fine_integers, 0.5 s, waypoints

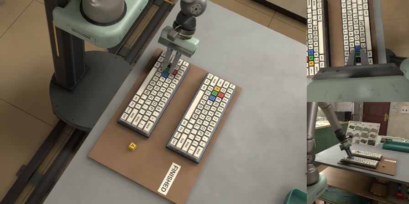R 365 -157 907, 0 -49 -87, -100 0 0, 14. Camera 594 -966 2166, -15 47 -87, 88 46 10
36479,-15700,90660,19280,-19335,5102,1428

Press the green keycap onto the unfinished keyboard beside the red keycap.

36479,-15700,90260,19273,-19344,5105,1038
